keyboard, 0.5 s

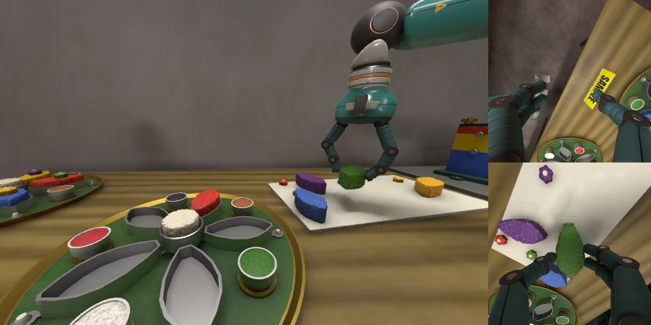R 217 86 313, -1 100 1, 74 1 -67, 40, tips 0 -28 146, 12 28 147, -12 28 146. L -481 21 -11, -1 100 0, -43 0 90, 70, tips 0 44 145, 12 -43 146, -12 -43 147. Base. Camera 174, 0 23 97, 100 0 0

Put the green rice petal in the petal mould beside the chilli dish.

R> a119 r11 s56 e2 x15
